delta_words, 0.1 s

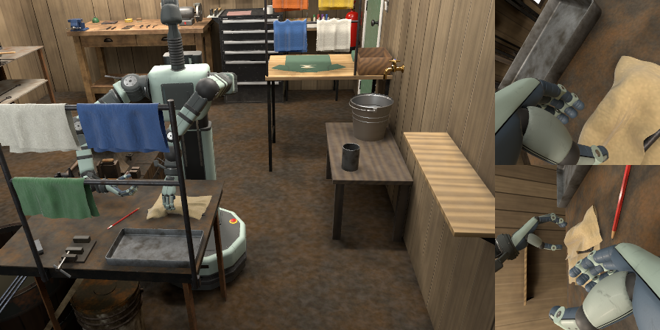R -538 911 1583, 87 -45 20, 46 60 -66, 39, tips 13 14 104, 18 65 105, 3 66 105, -11 66 102. L -352 944 1457, 4 98 17, 20 -17 96, 48, tips 12 -9 105, 18 -70 105, 3 -70 105, -10 -71 102. Base. Camera 1724, -2 47 88, 100 4 0

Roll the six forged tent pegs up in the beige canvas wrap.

R right 0 open 1t500500500i500499500m500500500r500500500 L right 2 up 7 away 10 tipnear 2 cw 1 tipleft 1 open 1t500500500i500500500m500500500r500500500 B500500500
